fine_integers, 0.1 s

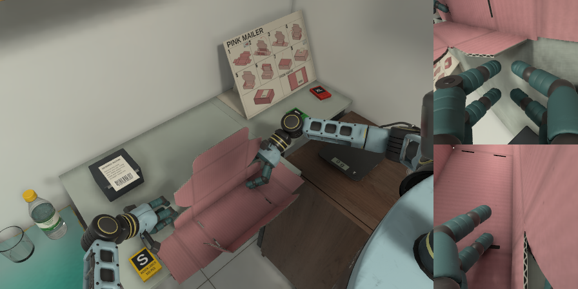R 478 -181 883, 11 85 -52, 99 -5 12, 30, tips 19 -23 131, 19 23 131, -19 23 131, -19 -23 131. L 556 64 891, 6 -80 -60, 24 60 -77, 10, tips 19 13 131, 19 -13 131, -19 -13 131, -19 13 131. Base. Camera 135 288 1639, 49 -49 -72, -72 -70 -1
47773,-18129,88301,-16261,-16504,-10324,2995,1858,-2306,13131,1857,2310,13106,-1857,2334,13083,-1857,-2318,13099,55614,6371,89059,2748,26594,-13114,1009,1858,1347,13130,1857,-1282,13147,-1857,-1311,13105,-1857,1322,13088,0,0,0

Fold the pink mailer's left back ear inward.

47567,-17870,86955,-16250,-16660,-10425,1463,1858,-2310,13133,1857,1820,12974,-1857,2302,13077,-1857,-4592,13395,51047,5939,88802,2273,27310,-13410,1005,1858,1382,13133,1857,-1272,13151,-1857,-1301,13109,-1857,1311,13092,6,-18,1
